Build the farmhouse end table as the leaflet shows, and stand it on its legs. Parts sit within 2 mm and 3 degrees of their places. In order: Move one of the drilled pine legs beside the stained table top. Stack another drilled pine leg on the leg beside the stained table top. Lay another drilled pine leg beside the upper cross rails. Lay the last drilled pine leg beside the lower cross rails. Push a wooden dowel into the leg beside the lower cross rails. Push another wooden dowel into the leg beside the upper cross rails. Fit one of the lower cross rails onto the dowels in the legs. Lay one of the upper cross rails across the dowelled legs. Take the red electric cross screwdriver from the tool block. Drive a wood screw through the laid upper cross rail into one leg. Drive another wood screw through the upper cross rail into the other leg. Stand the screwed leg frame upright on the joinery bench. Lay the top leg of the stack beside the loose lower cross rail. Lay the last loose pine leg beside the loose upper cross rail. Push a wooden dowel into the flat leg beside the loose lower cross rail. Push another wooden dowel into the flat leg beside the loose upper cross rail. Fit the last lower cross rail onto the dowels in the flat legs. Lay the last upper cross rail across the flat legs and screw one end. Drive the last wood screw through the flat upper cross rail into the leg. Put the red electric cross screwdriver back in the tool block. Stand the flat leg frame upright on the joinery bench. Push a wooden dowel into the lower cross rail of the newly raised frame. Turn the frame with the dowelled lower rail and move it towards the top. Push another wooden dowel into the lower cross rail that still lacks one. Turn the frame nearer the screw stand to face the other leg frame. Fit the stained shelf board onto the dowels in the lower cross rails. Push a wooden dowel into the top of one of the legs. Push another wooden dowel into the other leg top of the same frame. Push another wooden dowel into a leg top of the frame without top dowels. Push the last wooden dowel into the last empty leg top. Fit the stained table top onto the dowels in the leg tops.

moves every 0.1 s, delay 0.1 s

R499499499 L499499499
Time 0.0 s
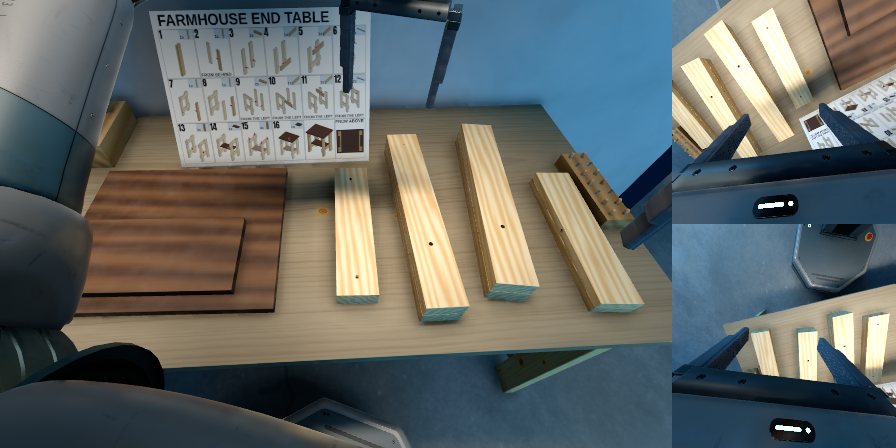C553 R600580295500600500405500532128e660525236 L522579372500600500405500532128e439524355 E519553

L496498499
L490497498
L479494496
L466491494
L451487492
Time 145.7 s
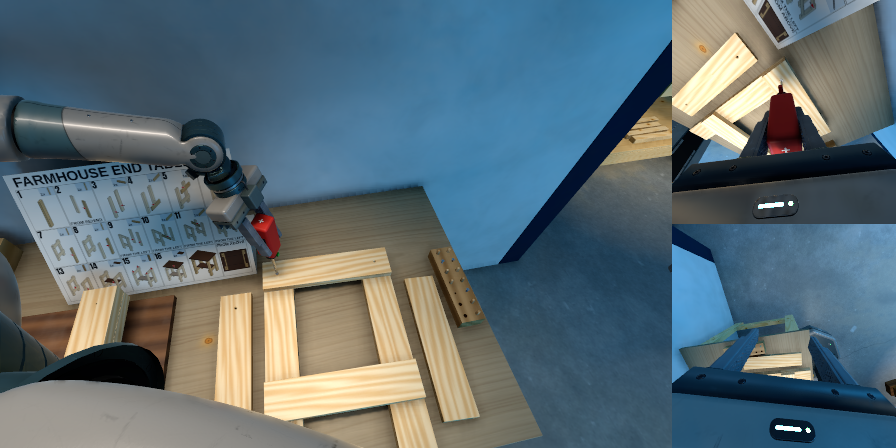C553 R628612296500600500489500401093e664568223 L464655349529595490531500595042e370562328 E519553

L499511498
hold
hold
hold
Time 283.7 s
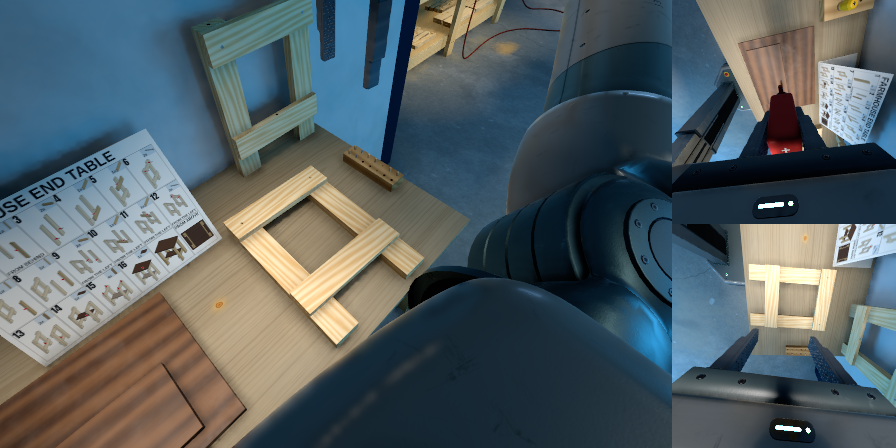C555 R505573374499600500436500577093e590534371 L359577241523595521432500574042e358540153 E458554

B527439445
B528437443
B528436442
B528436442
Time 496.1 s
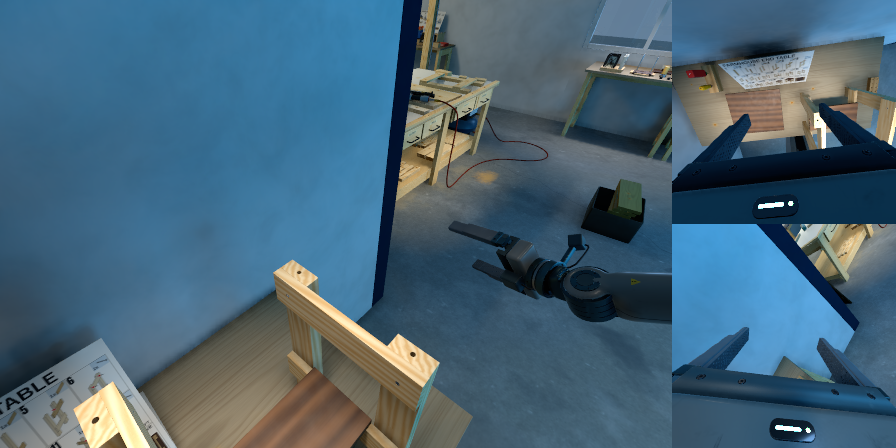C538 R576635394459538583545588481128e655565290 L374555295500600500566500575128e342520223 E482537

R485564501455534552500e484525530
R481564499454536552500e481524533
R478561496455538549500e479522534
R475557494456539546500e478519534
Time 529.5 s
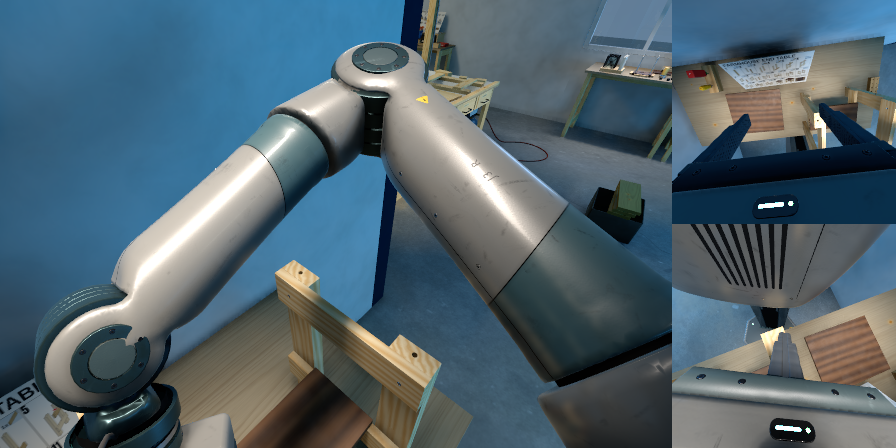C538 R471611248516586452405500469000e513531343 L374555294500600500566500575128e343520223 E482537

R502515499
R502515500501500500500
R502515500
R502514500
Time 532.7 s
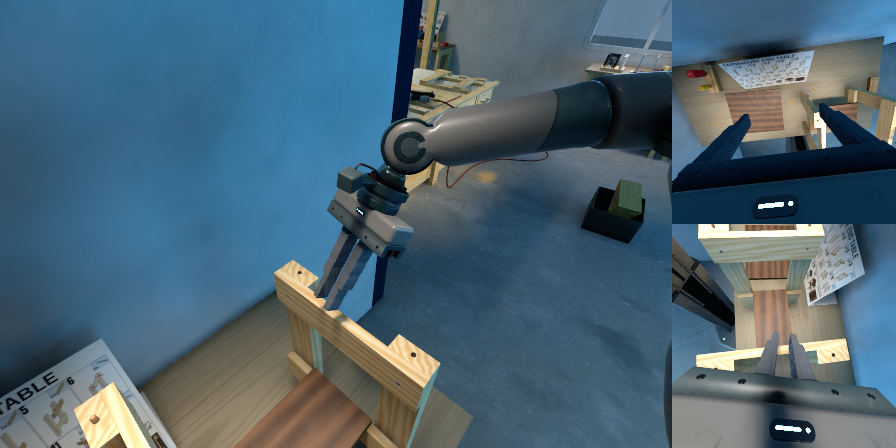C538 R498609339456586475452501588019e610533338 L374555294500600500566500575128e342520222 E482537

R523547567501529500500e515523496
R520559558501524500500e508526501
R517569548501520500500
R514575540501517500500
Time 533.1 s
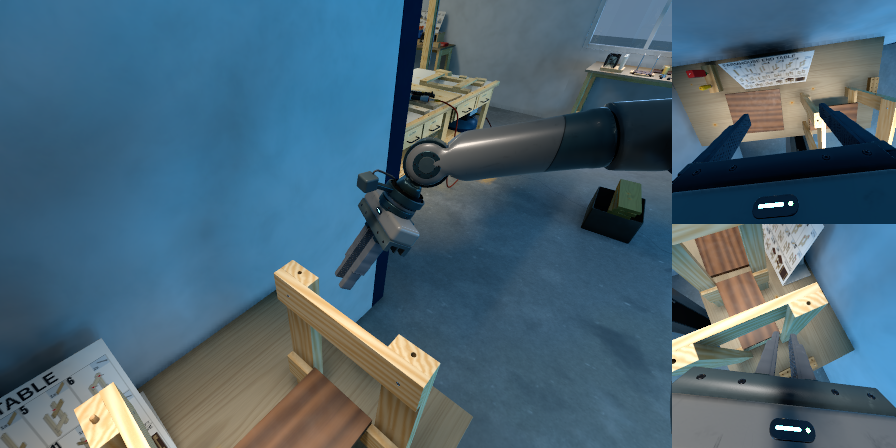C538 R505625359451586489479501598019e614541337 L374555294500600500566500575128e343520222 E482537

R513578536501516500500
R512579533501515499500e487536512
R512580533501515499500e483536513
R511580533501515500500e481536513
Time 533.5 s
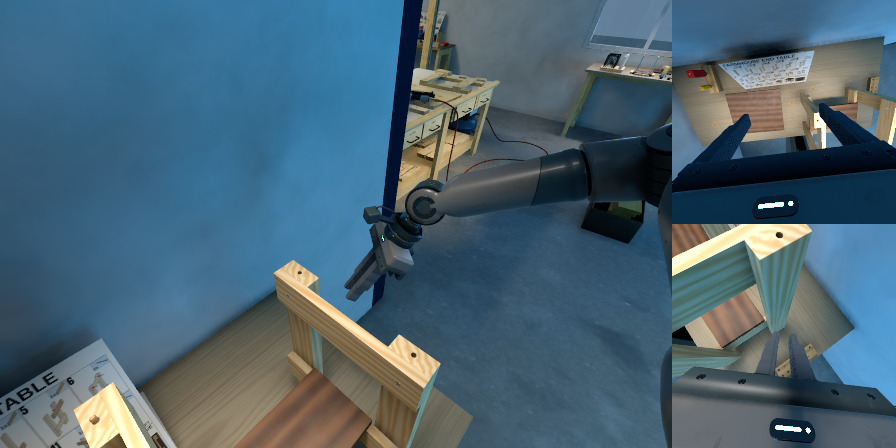C538 R509649370450587497496501600019e612552340 L374555294500600500566500575128e343520222 E482537

R512580533501515500500
R512579533501514500500
R512579533501514500500
R511579533501514500500
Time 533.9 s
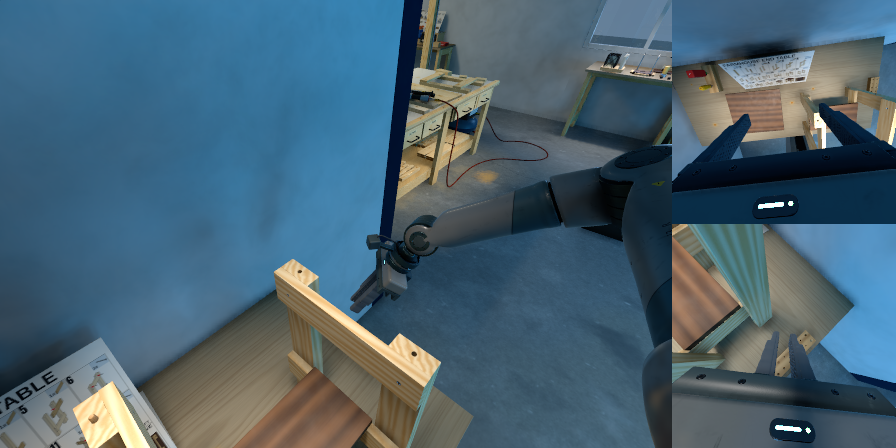C538 R513673381450587505511501599019e607564343 L374554294500600500566500575128e343520222 E482537

R511579533501515500500e472553506
R511577532501515500500e471556503
R510570530501513500500e473554499
R509562525501511500500
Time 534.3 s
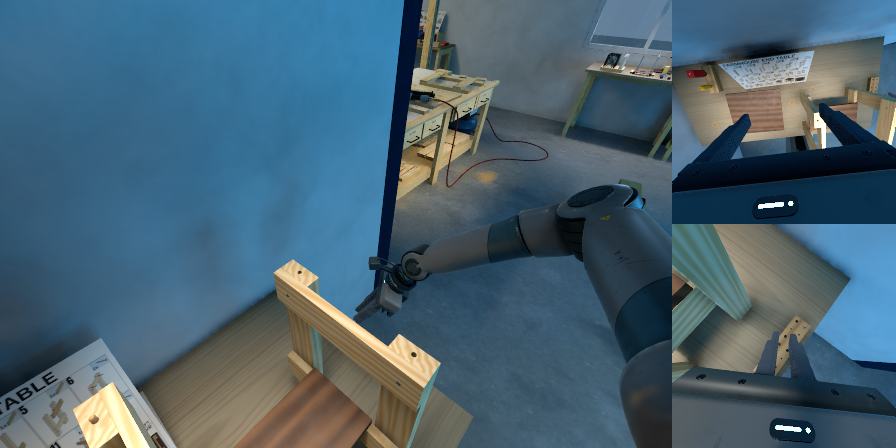C538 R517697391452587512526501596019e599581344 L374555294500600500566500575128e343520222 E482537

R506547519501509500500
R504533512
R501518506501504500500
hold
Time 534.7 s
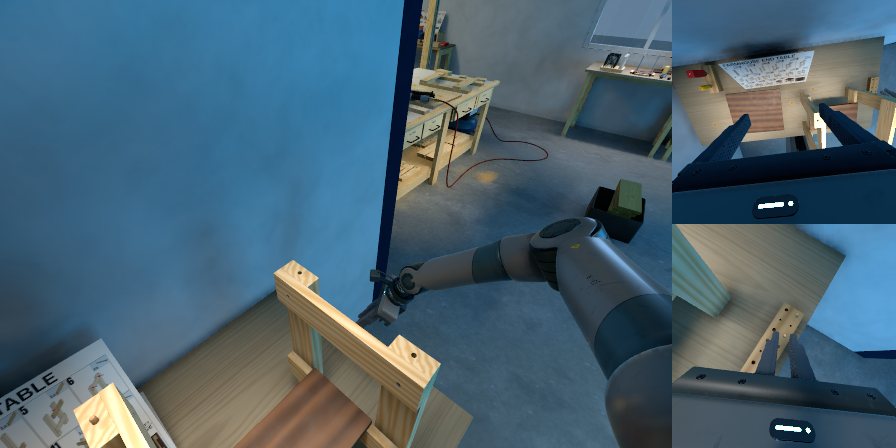C538 R519710397453587516534501594019e595592342 L374555294500600500566500575128e343520222 E482537

hold
hold
hold
hold
hold
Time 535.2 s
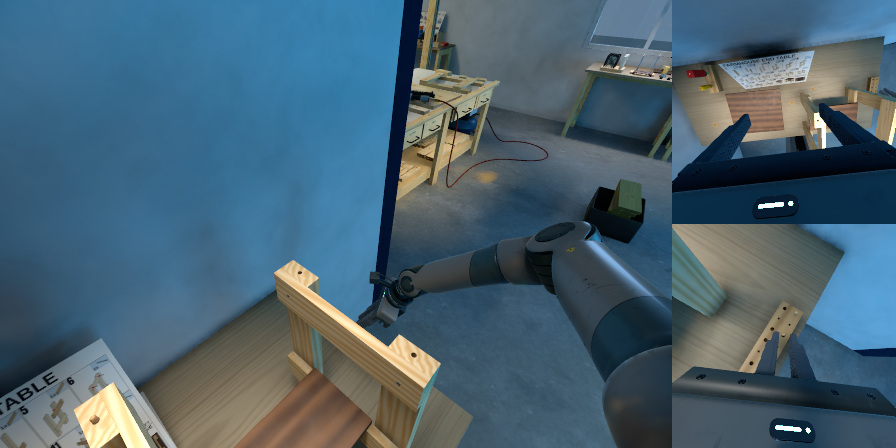C538 R518711397453587517535500594019e594593343 L374555294500600500566500575128e343520222 E482537

R500499499
R499499499
hold
R499498499
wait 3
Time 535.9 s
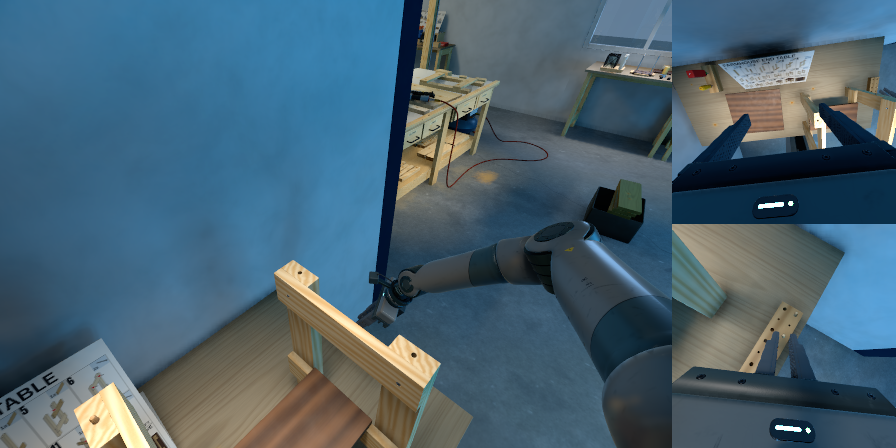C538 R518711397453587517535500594019e594592343 L374555294500600500566500575128e343520222 E482537

R498502500
R495506501
R491512502
R488517503
R488520504
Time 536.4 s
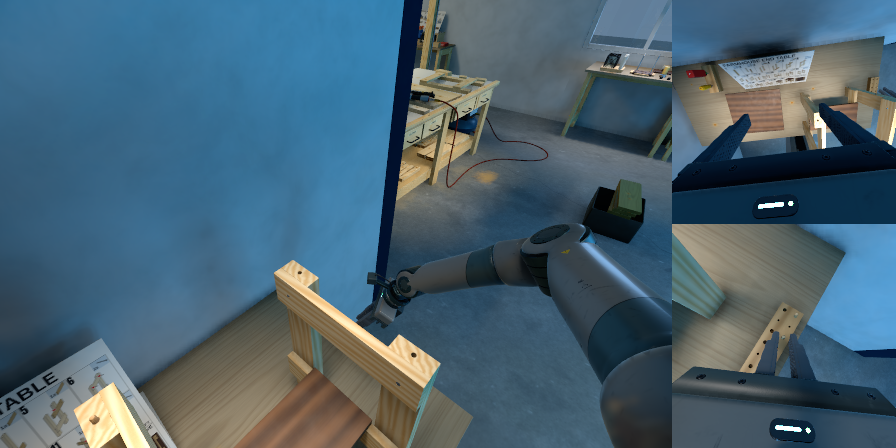C538 R516713398453587517535500594019e591596343 L374555294500600500566500575128e343520222 E482537

R489521503
R494518502
R497514500
hold
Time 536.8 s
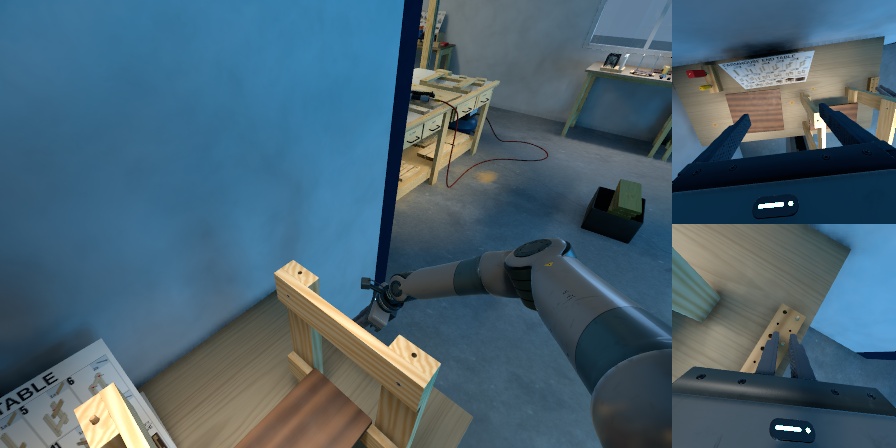C538 R513719399453587517534501594019e587603341 L374555294500600500566500575128e343520222 E482537

R500503499
hold
R500500499501500500481
hold
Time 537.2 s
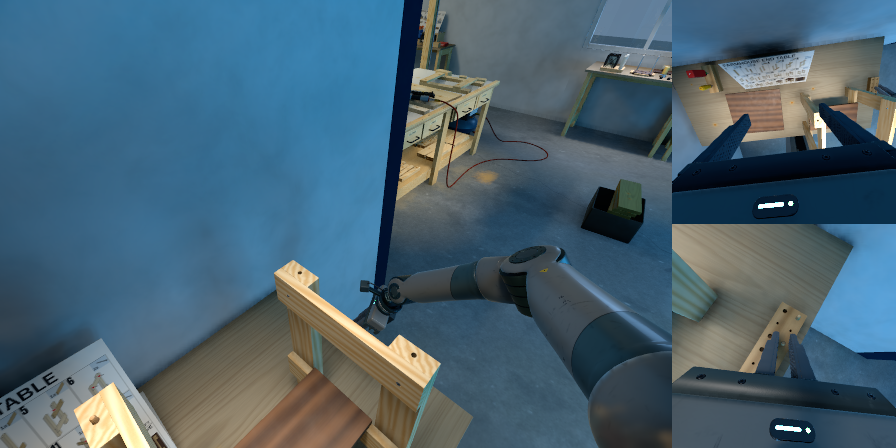C538 R513721399453587517535500594019e586604341 L374555294500600500566500575128e343520222 E482537

hold
hold
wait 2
R500493499
R500487499
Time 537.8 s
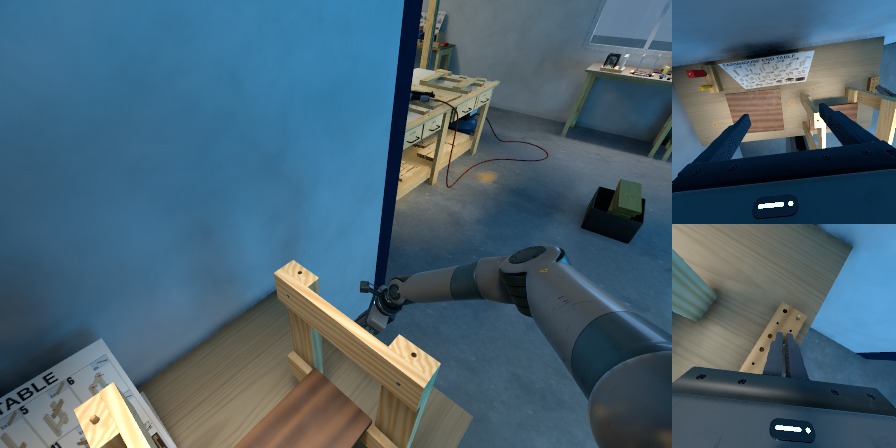C538 R513721399453587517535500594006e586603341 L374555294500600500566500575128e343520222 E482537

R500480499
R501476499
R501472498
R500468497499499500500e508473508
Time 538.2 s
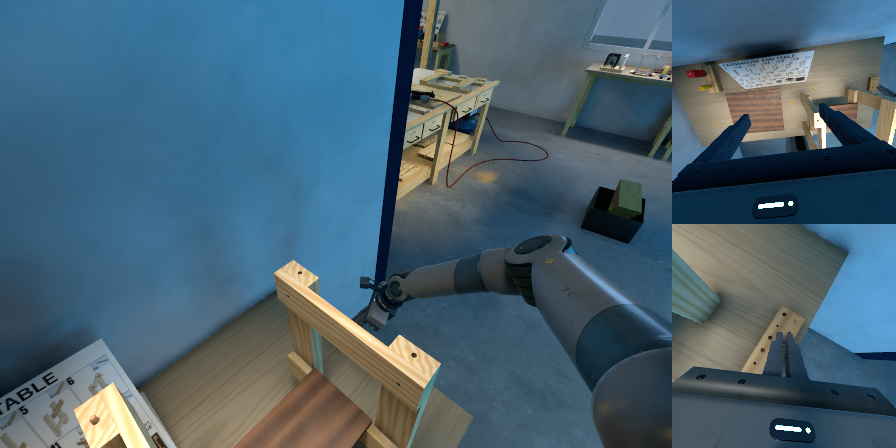C538 R513715399453587518535499594006e589597343 L374555294500600500566500575128e343520222 E482537

R497463493499497500500e508469509
R494458489499495500500e508464509
R492446484500492500500
R489435480500490500500
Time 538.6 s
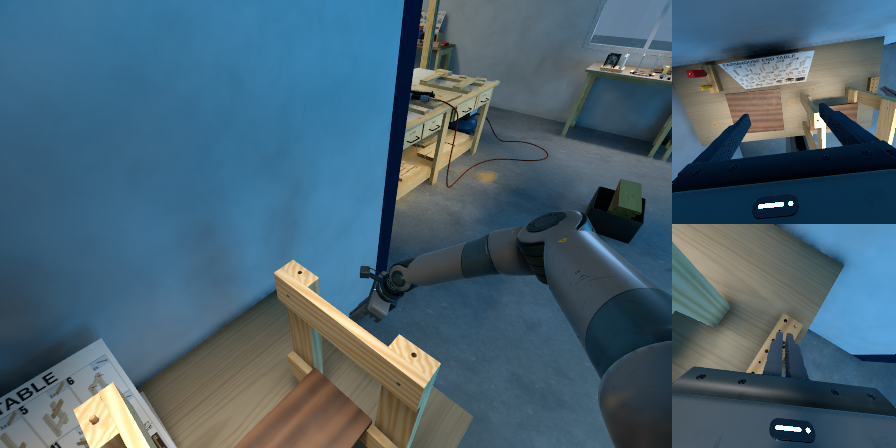C538 R511703397453587516531500595006e592586346 L374555294500600500566500575128e343520222 E482537

R487424477500489500500
R486418475499488500500e520446501
R485415474499487500500e517447500
R486414473499486500500
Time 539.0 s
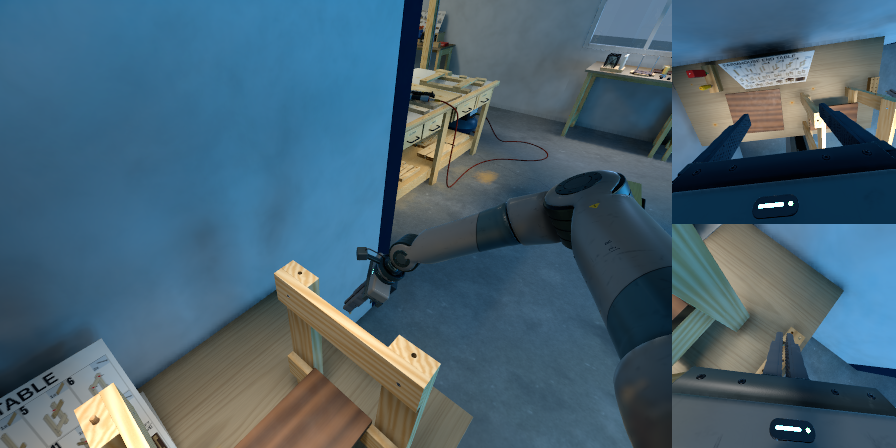C538 R507679390451587510519499598006e598568347 L374555294500600500566500575128e343520222 E482537

R486414473499486500500
R486414473500486500500
R486414473500487500500e510458494
R485414473500487500500e509458493
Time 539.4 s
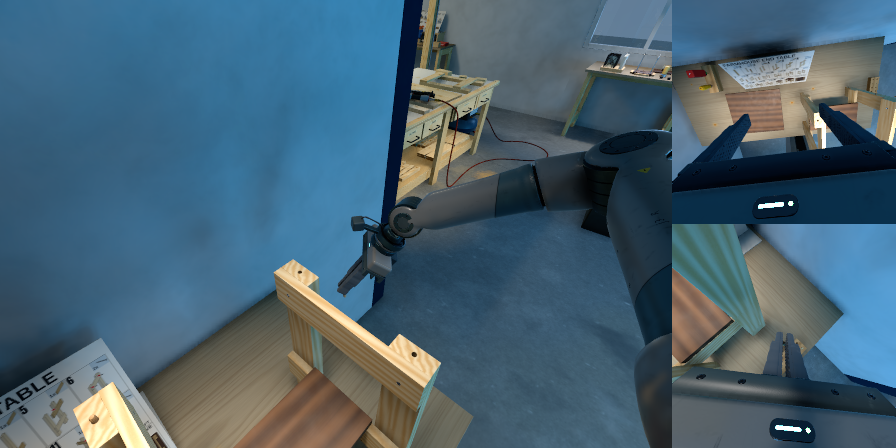C538 R503652383450587503505499600006e603553345 L374554294500600500566500575128e343520222 E482537

R485414474499487500500e505461494
R485416474499486500500e503464494
R485422473499486500500e500468495
R485430471500485500500e496473497
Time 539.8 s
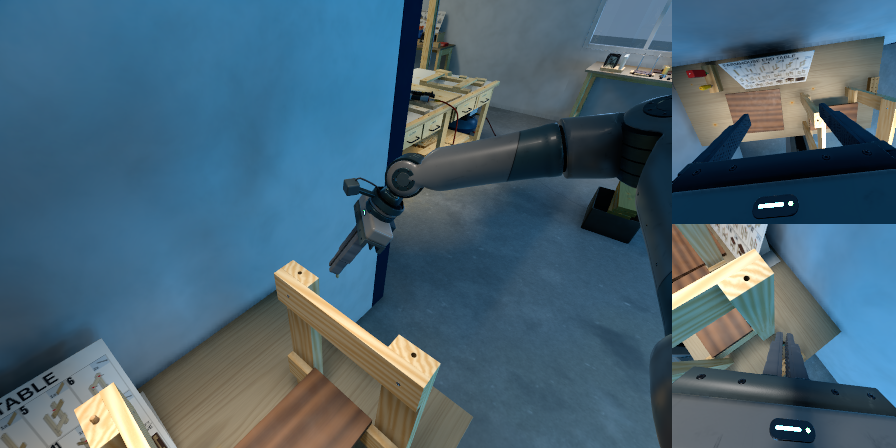C538 R498627375450587496491499600006e605541343 L374555294500600500566500575128e343520222 E482537

R483440468500484500500e493478499
R483449468500483500500e489481501
R485461471499485501500e488485502
R488473477499489501500e491490502
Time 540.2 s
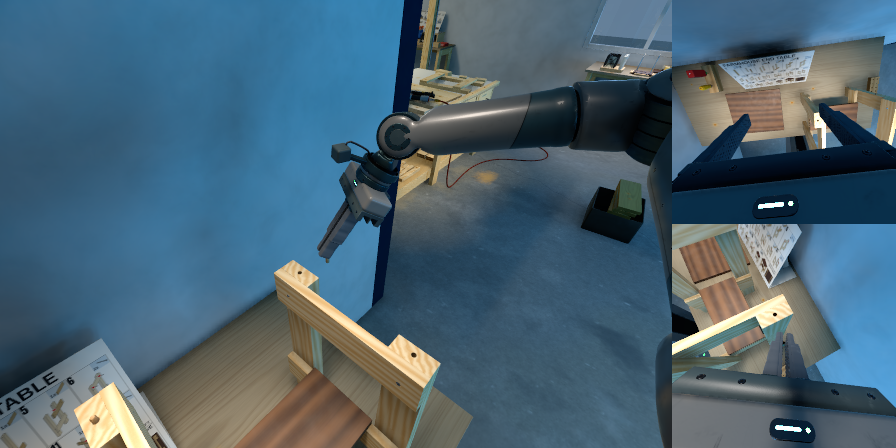C538 R493610366452587488475499597006e603534342 L374555294500600500566500575128e343520222 E482537

R493484485499493500500e492496503
R497492492500496500500e496499502
hold
hold
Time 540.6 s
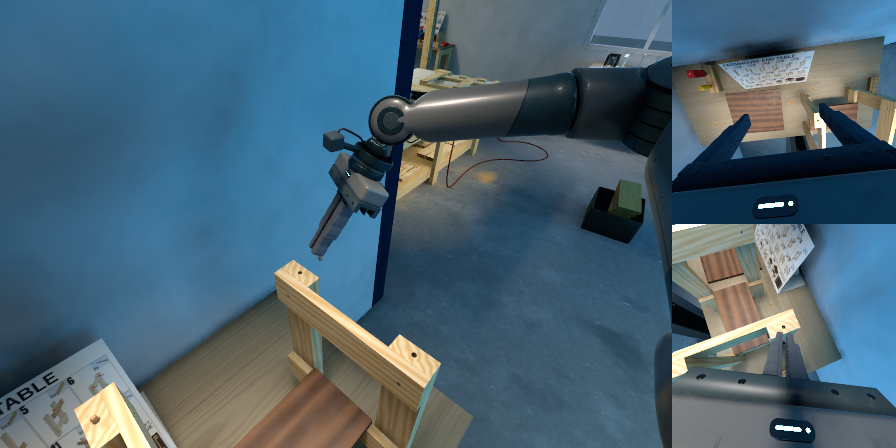C538 R491606362452587485469500595006e602533343 L374555294500600500566500575128e343520222 E482537

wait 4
R501500499
hold
hold
R497500498
R493502496
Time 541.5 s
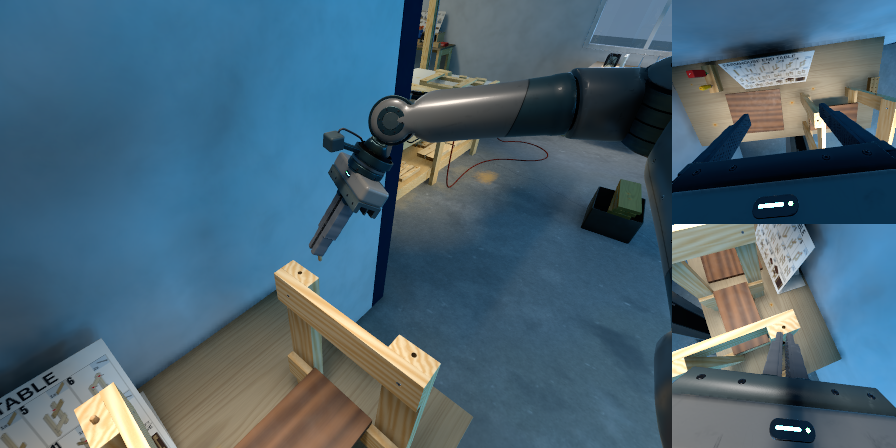C538 R491606362452587484468500595006e602533343 L374555294500600500566500575128e343520222 E482537

R484504493
R478506490
R476507490
R479508491
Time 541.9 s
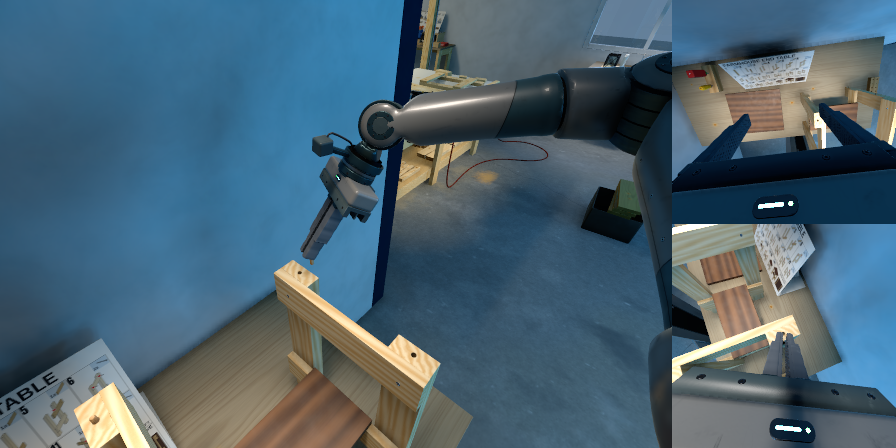C538 R485608360453587484468500595006e597533345 L374555294500600500566500575128e343520222 E482537

R486509493
R493510495
R499509497
R501507499
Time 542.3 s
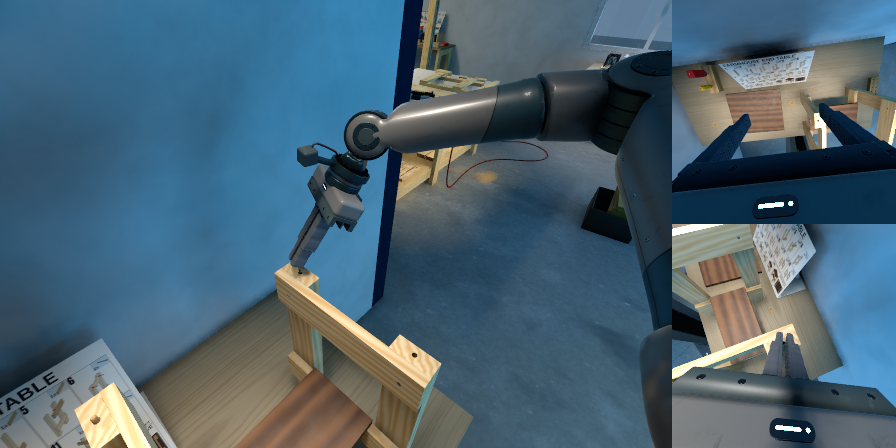C538 R481611359453587484468500595006e594534346 L374555294500600500566500575128e343520222 E482537

R501504499
hold
R501502499
hold
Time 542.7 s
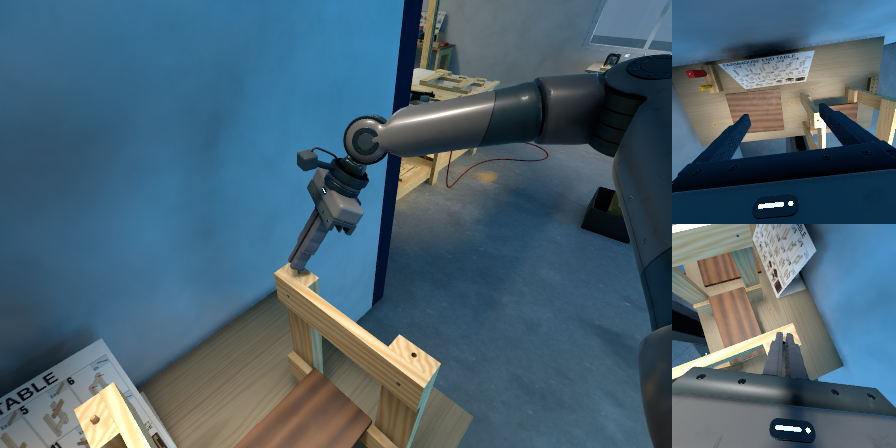C538 R481612359452587484468500595006e593534347 L374555294500600500566500575128e343520222 E482537

hold
R502503499
R501506499
R501508499
R501509499500500500510
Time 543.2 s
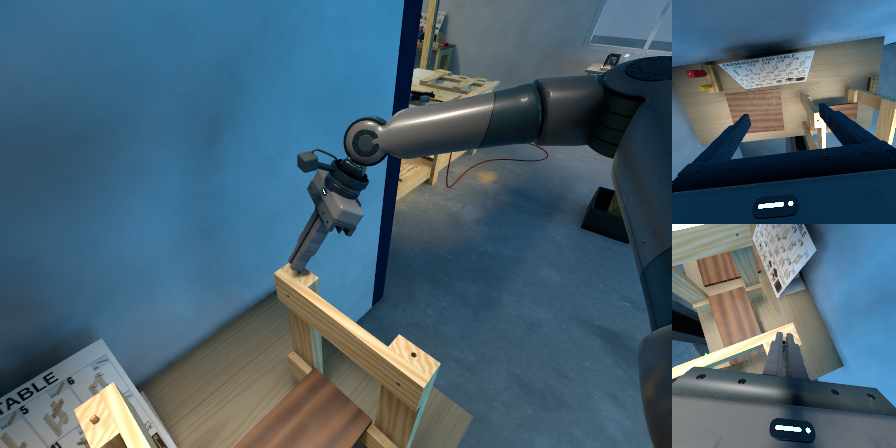C538 R481613359452586485468499595006e593535347 L374555294500600500566500575128e343520222 E482537

R501508499500500500509
hold
hold
R502498499
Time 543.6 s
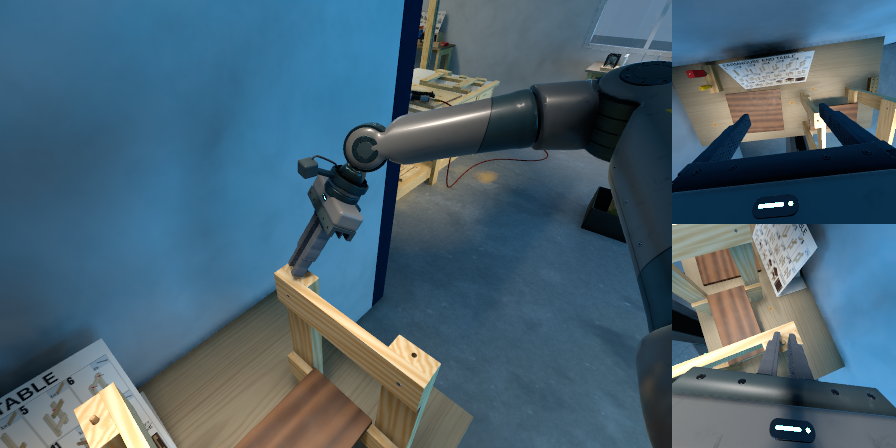C538 R481616359452586484468500595015e593536347 L374555294500600500566500575128e343520222 E482537

R502493498e496495500
R501489498500501500500
R500485499
R500485499
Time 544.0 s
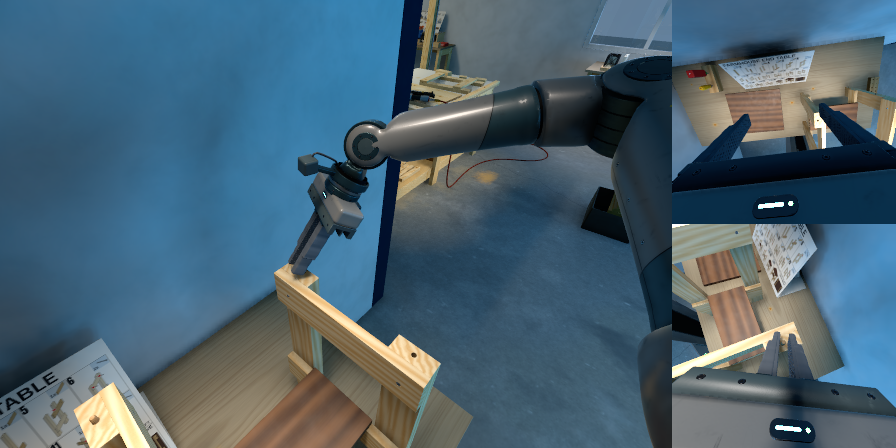C538 R481613359452586485469500595015e593534346 L374555294500600500566500575128e343520222 E482537

R500488499
hold
hold
R502498499500500500485
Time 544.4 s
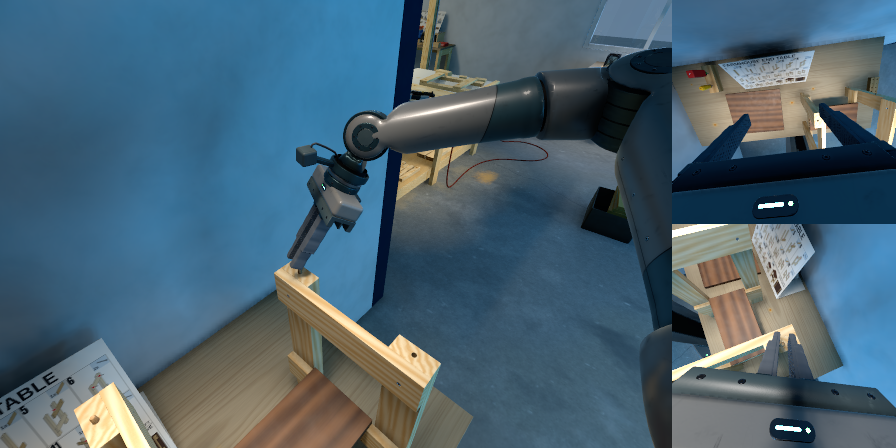C538 R481610359452586485469500595015e593532346 L374555294500600500566500575128e343520222 E482537

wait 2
R501499499
hold
R501501499
R501504499
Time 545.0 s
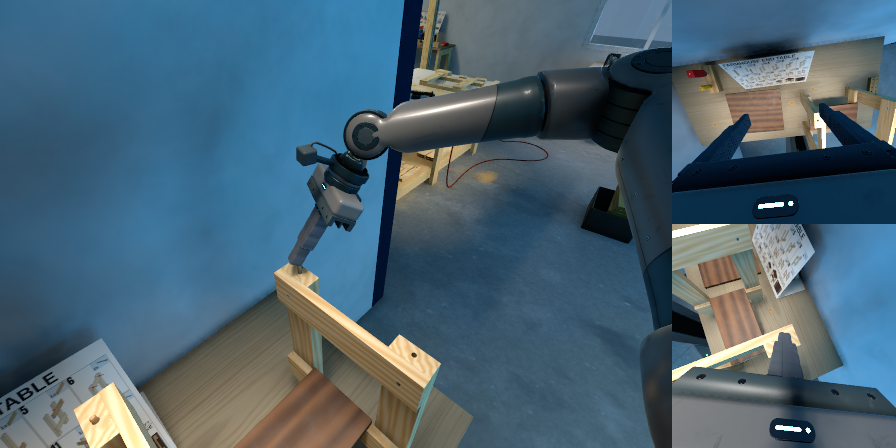C538 R481610359452586485469500595000e593532346 L374555294500600500566500575128e343520222 E482537

R501506499
R501508499
R501511499
R501515499
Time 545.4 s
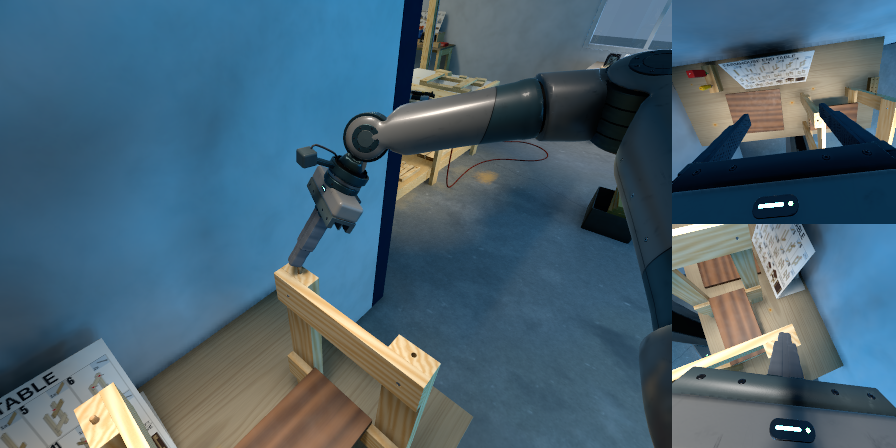C538 R481611359452586485469500595000e593533347 L374555294500600500566500575128e343520222 E482537

R501516499
R501517499
R501516499
R501516499
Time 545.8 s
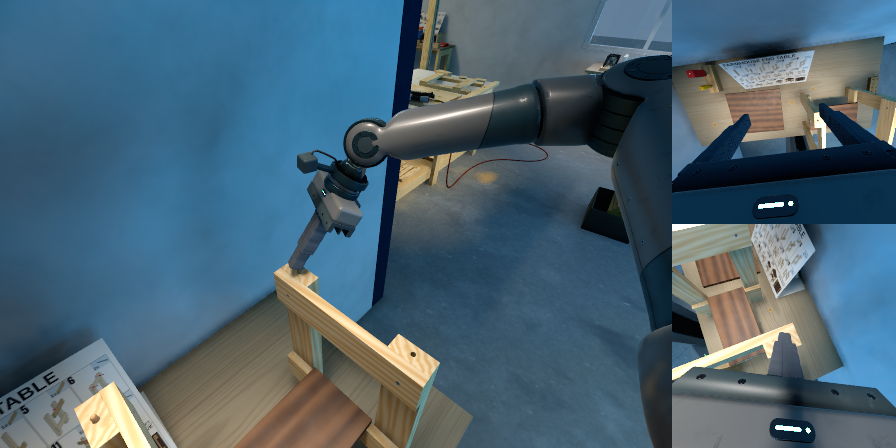C538 R481614359451586485469499595000e593535347 L374555294500600500566500575128e343520223 E482537

R501515499
hold
hold
R501509499
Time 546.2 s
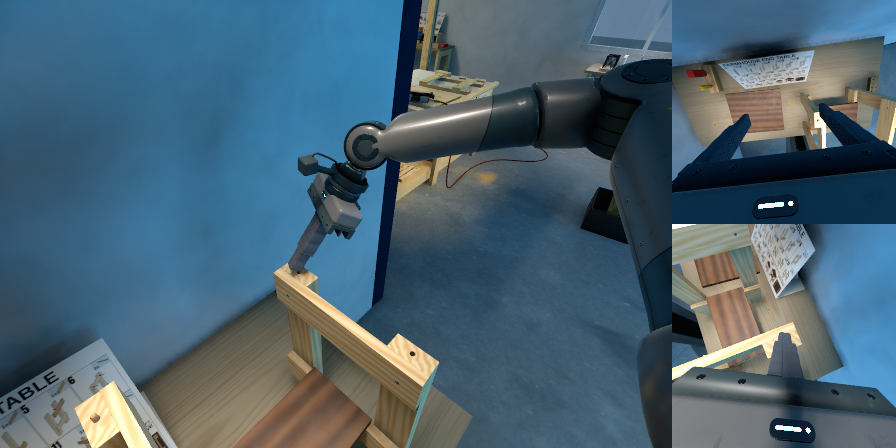C538 R480614360451586485469499595000e593536348 L374555295500600500566500575128e342520224 E482537

R502502499
R502490499
R502479500500501499519e499486497
R506476507500504499500
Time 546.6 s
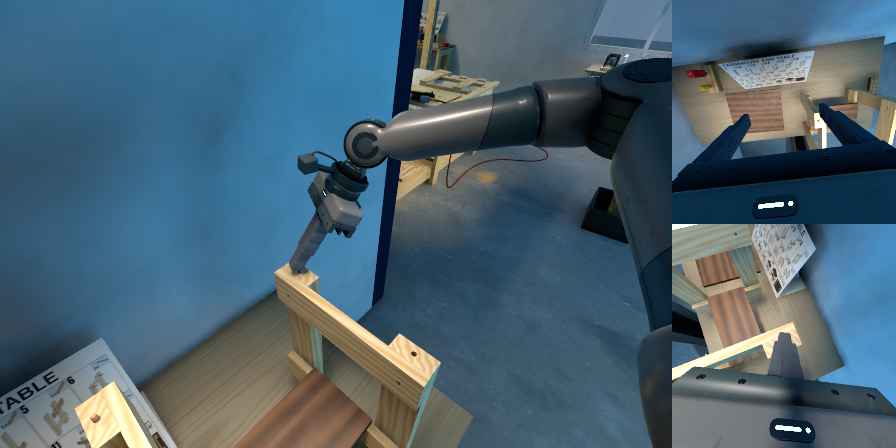C538 R481612359452586485469500595006e594534346 L374555294500600500566500575128e343520222 E482537

R512481516500508500500
R520495530500513500500
R525507542500517500500
R529518551500520500500
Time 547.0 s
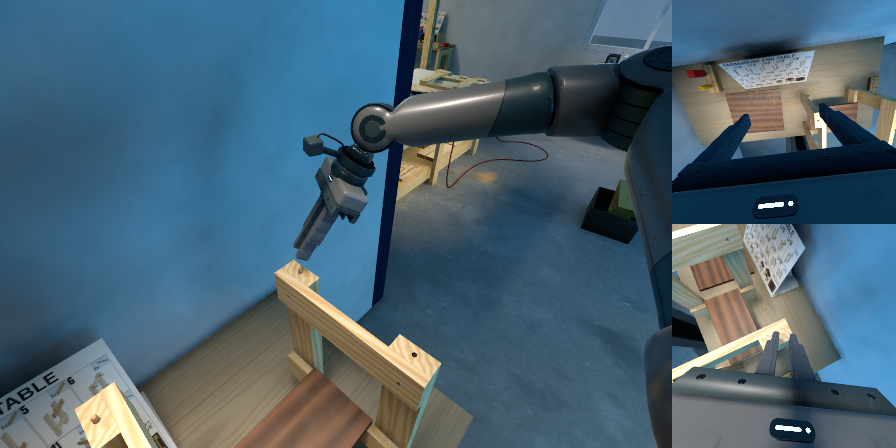C538 R485609367451587490480500598019e597532345 L374555294500600500566500575128e343520222 E482537

R530528554500521500500
R527539548500519500500e507517501
R524549541501517500500
R519559531501513500500
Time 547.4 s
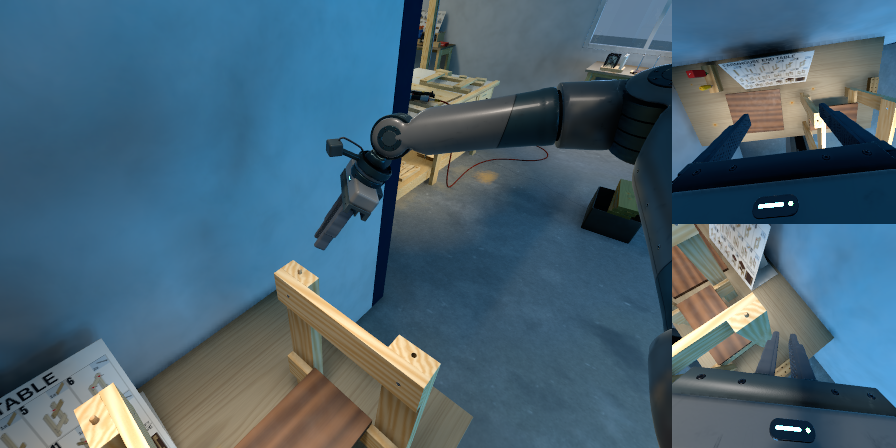C538 R493620382450587500501501600019e600537344 L374555294500600500566500575128e343520222 E482537

R516567524501511500500
R513574521501509500500e489536510
R512578520501508500500
R512580520501508500500
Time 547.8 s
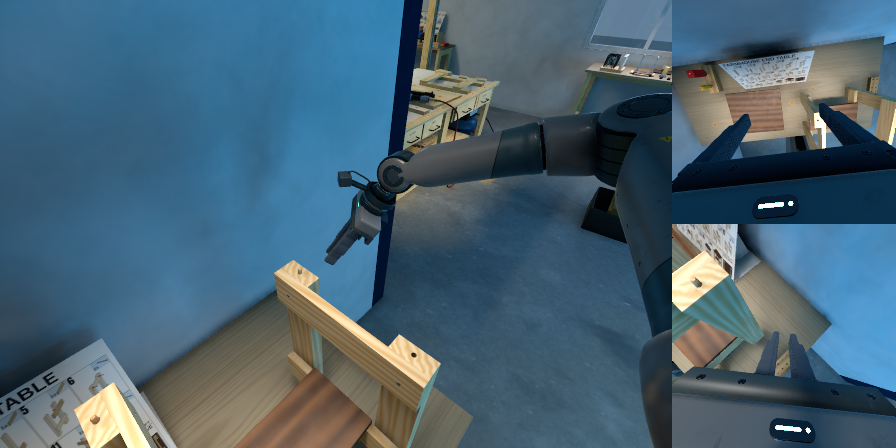C538 R497641390450587505512500599019e598548347 L374555294500600500566500575128e343520222 E482537

R512580519501508500500
R513580519501508500500
R513580519501508500500e482552505
R513581519500509500500e478554504
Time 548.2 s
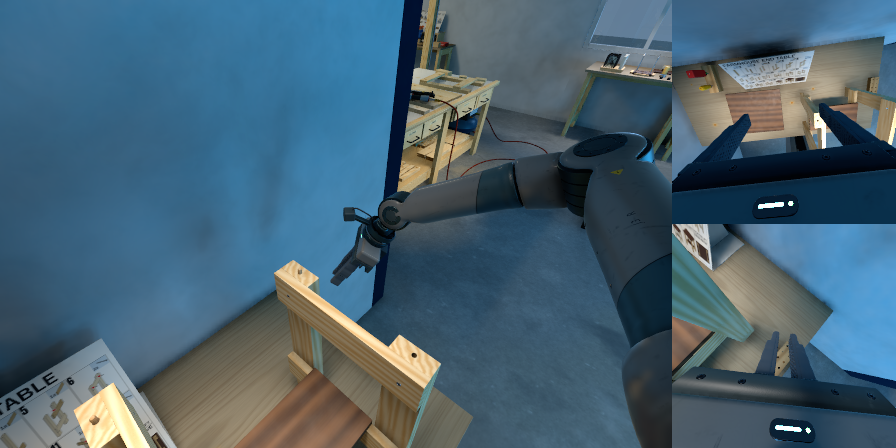C538 R501667396451587510520500598019e594563349 L374555294500600500566500575128e343520222 E482537

R512581519500509500500
R512580519501509500500
R512578519501508500500
R511571517501507500500
